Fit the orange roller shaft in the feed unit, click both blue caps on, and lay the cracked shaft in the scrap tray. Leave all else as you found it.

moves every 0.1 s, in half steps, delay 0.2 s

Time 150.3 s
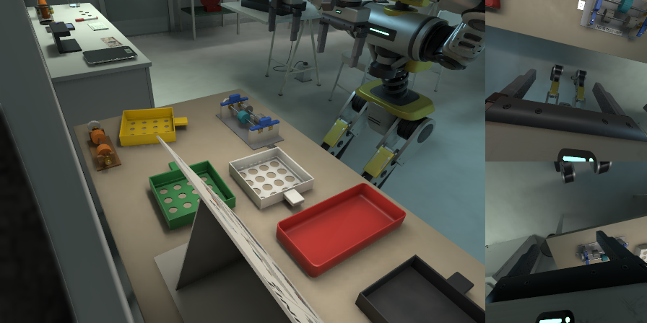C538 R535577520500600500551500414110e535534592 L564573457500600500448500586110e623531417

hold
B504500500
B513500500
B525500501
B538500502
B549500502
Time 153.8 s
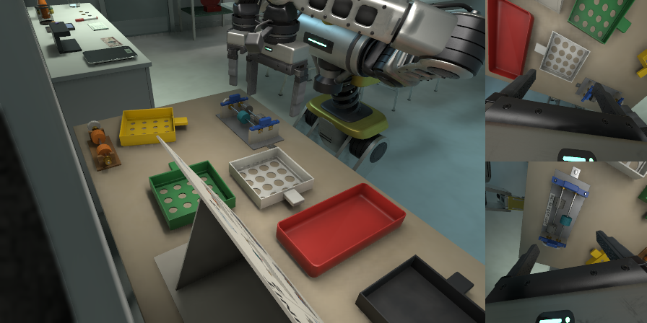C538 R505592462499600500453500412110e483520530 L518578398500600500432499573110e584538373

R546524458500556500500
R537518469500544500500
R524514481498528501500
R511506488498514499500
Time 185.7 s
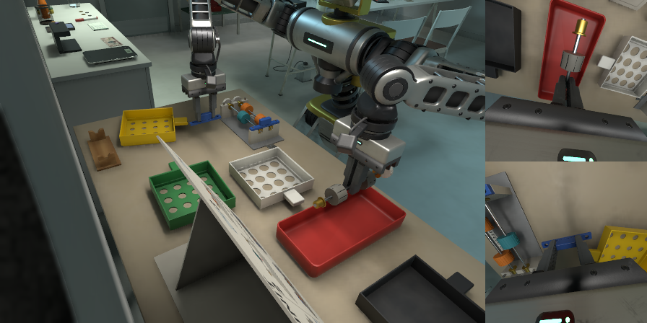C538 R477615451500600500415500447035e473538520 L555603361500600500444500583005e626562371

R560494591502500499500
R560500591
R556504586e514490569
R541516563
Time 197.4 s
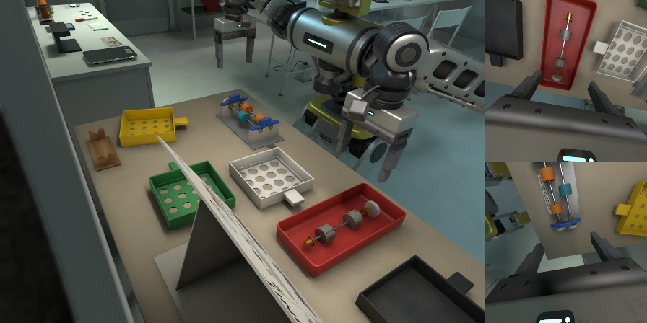C538 R497589483500600500415500447090e481527553 L559592368499600499447500585090e627563371

hold
hold
hold
hold
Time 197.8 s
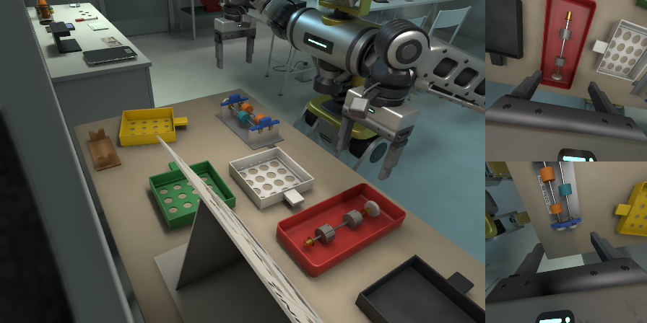C538 R497589483500600500415500447090e481527553 L560592368499600500447500585090e627563371

hold
hold
hold
hold
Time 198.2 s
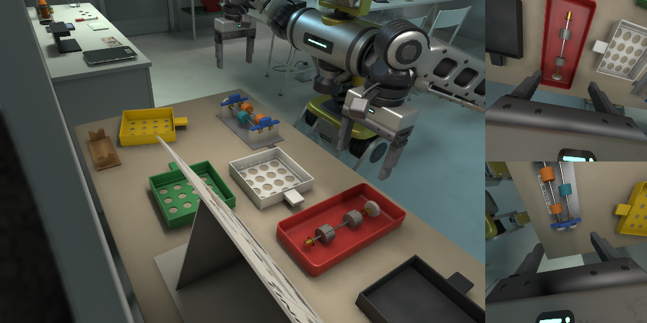C538 R497589483500600500415500447090e481527553 L560592368499600500447500585090e627563371

done
